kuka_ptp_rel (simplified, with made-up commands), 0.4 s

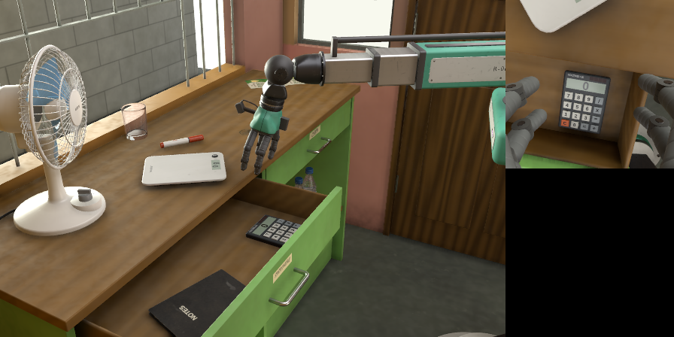R joints -23 85 97 -1 -77 113, 710 279 202, 21 7 -97, 1 -100 -7, 93, tips 18 -56 147, 18 54 147, -18 54 147, -18 -54 147. Torso joints 815. Camera 279 1451 805, 32 -83 -45, -94 -35 -2

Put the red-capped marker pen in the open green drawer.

PTP_REL {A1 5.58, A2 25.9, A3 25.7, A4 1.64, A5 4.53, A6 -18.79}
GRIP(66.2)
SET_thumb({thumb_x 0.0, thumb_y 9.5, thumb_z 0.0})
SET_index({index_x 0.0, index_y -13.7, index_z -0.1})
SET_middle({middle_x 0.0, middle_y -13.7, middle_z -0.1})
SET_ring({ring_x 0.0, ring_y 14.4, ring_z -0.1})
